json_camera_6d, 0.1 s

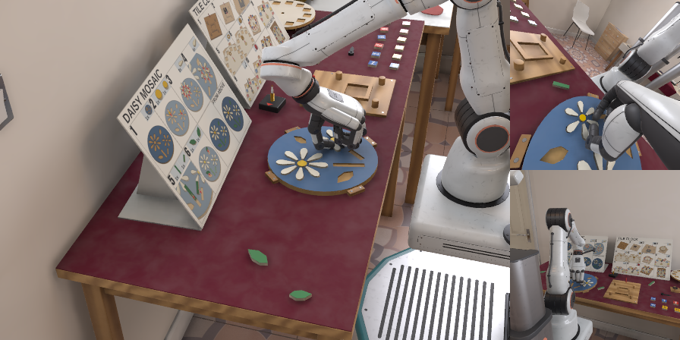R 200 -50 1628, 5 78 63, 100 -9 3, 1, tips 24 49 155, 26 79 158, 9 62 97, -14 58 87, -31 57 79. Base. Camera 969, -3 -79 -61
{"arm": {"position": [0.200, -0.050, 1.628], "rotation": [-0.081, -0.623, 0.778, 0.996, -0.089, 0.032], "gripper": 0.001, "thumb": [0.024, 0.049, 0.155], "index": [0.026, 0.079, 0.158], "middle": [0.009, 0.062, 0.097], "ring": [-0.014, 0.058, 0.087], "little": [-0.031, 0.057, 0.079]}, "base": [0.000, 0.000, 0.000]}

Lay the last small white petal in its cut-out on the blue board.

{"arm": {"position": [0.200, -0.057, 1.623], "rotation": [-0.076, -0.623, 0.778, 0.996, -0.087, 0.028], "gripper": 0.006, "thumb": [0.024, 0.045, 0.155], "index": [0.026, 0.085, 0.158], "middle": [0.009, 0.062, 0.098], "ring": [-0.014, 0.058, 0.088], "little": [-0.030, 0.057, 0.080]}, "base": [0.000, 0.000, 0.000]}
